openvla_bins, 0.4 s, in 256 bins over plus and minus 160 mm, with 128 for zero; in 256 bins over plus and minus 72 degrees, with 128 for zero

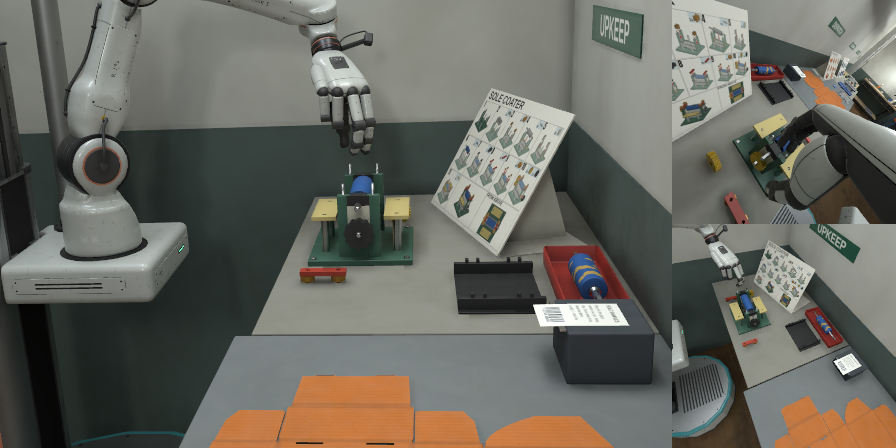R 34 -174 1785, 3 96 27, 34 24 -91, 65, tips 21 24 177, 34 110 178, 9 110 178, -14 57 90, -31 56 81. Base. Camera 532, -5 -96 -28

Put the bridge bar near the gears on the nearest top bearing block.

112 161 180 125 68 110 179 128 120 128 128 136 128 128 135 128 128 128 130 128 128 130 128 128 128
